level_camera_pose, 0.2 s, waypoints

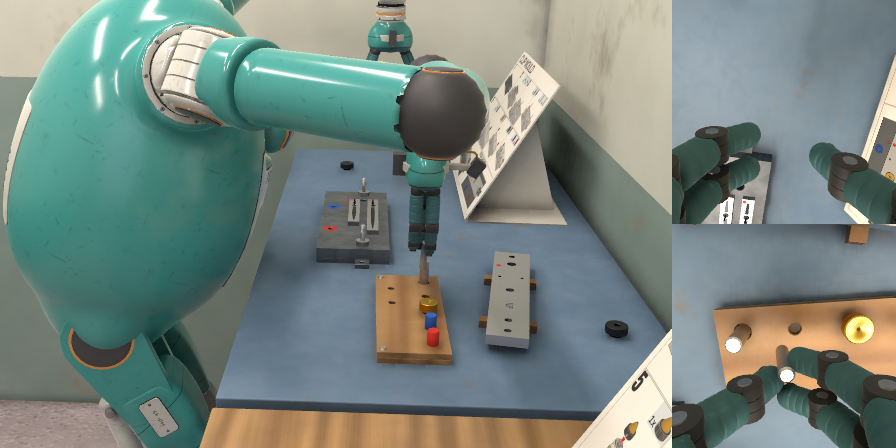R 131 436 1131, 0 100 1, -6 1 -100, 0, tips 0 -9 145, 12 10 148, -12 3 144. L 113 330 1697, 1 100 1, 100 -1 7, 30, tips 0 24 145, 12 -22 147, -12 -22 147. Base. Camera 533, 1 34 94, 100 -2 0
R533609533500600501494501400000t500500500i500500500m500500500 L528583674501600501600499507030t500500500i500500500m500500500 B500500500

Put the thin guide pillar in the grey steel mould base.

R528603544499600500478500402000t500507497i500489496m500499499 L528583674501600500600499507030t500500501i500499500m500499500
